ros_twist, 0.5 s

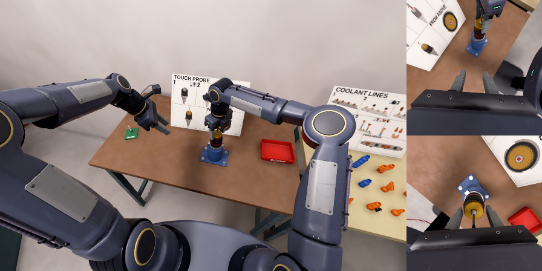R 521 39 188, 0 0 -100, 76 -65 0, 54. L 445 235 272, 22 -46 -86, -91 -42 0, 40. Base. Head 10 50. Camera 49 15 743, 63 11 -77, 18 -98 0

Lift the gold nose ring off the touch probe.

right_twist: {linear: {x: 0.000, y: -0.001, z: 0.004}, angular: {x: 0.00, y: -0.01, z: -1.32}}
right_gripper: {position: 0.054}
left_twist: {linear: {x: 0.000, y: 0.000, z: 0.000}, angular: {x: 0.00, y: 0.00, z: 0.00}}
left_gripper: {position: 0.040}
cmd_vel: {linear: {x: 0.000, y: 0.000}, angular: {z: 0.000}}
head: {pan: 0.00, tilt: 0.00}
